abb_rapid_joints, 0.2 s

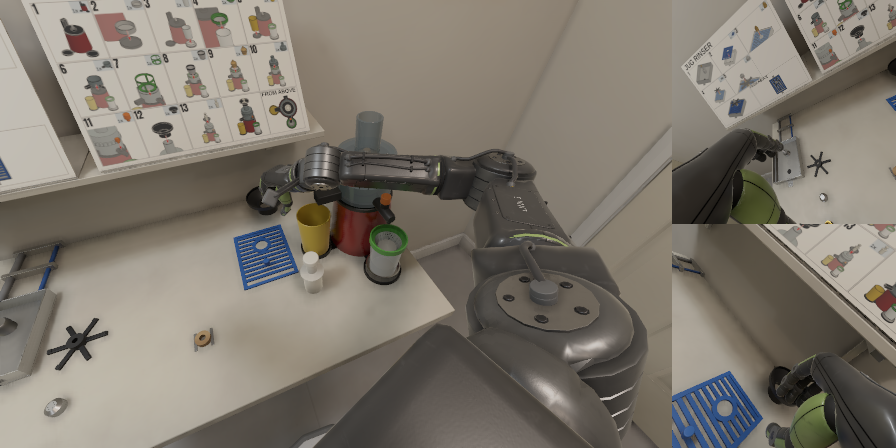R joints 63 62 -69 111 42 -54 50, 553 -260 165, 23 4 -97, 96 13 23, 32, tips 15 23 124, 21 70 125, 4 70 125, -12 71 122, -28 73 109. L joints 124 54 -83 118 91 -95 64, 414 194 423, 0 0 -100, -100 0 0, 96, tips 15 12 123, 21 -106 124, 4 -106 125, -13 -107 122, -28 -104 102. Torso joints 416. Base. Head -40 46. Camera 84 -52 606, 53 -45 -72, -64 -77 0
T_ROB_R: MoveAbsJ [63.2,62.3,-68.6,110.5,41.9,-53.6,49.9], vmax, fine, tool0;
T_ROB_R: g_MoveTo 31.7;
T_ROB_R: Set_thumb [14.6,23.3,124.2];
T_ROB_R: Set_index [20.7,69.9,125.3];
T_ROB_R: Set_middle [4.3,70.0,125.4];
T_ROB_R: Set_ring [-12.2,70.5,121.8];
T_ROB_R: Set_little [-27.8,73.0,109.3];
T_ROB_L: MoveAbsJ [123.9,53.7,-82.5,117.9,90.6,-95.1,63.9], vmax, fine, tool0;
T_ROB_L: g_MoveTo 96.0;
T_ROB_L: Set_thumb [15.0,12.0,123.1];
T_ROB_L: Set_index [21.1,-105.7,124.2];
T_ROB_L: Set_middle [4.0,-106.2,125.3];
T_ROB_L: Set_ring [-12.5,-106.9,121.5];
T_ROB_L: Set_little [-28.1,-104.4,102.2];
Set_torso [415.6];
Set_base [0.0,0.0,0.0];
Set_head [-40.0,45.7];

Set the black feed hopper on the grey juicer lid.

T_ROB_R: MoveAbsJ [61.7,53.8,-68.8,102.6,30.9,-58.8,59.3], vmax, fine, tool0;
T_ROB_R: g_MoveTo 31.8;
T_ROB_R: Set_thumb [14.6,23.2,124.2];
T_ROB_R: Set_index [20.6,70.1,125.3];
T_ROB_R: Set_middle [4.3,70.2,125.5];
T_ROB_R: Set_little [-27.7,73.4,109.3];
T_ROB_L: MoveAbsJ [123.9,53.7,-82.5,117.9,90.7,-95.1,63.9], vmax, fine, tool0;
Set_base [0.0,0.1,0.0];
